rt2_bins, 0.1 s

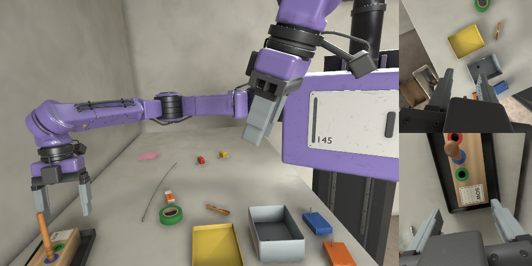R 564 -522 91, 13 12 -98, 69 -72 0, 80. L 410 -123 277, 0 -35 -94, -100 1 0, 40. Base. Camera 750 9 378, -78 -57 -26, -57 82 -8

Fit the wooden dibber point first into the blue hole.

0 119 130 137 128 128 128 37 128 128 128 128 128 128 147 128 128 128
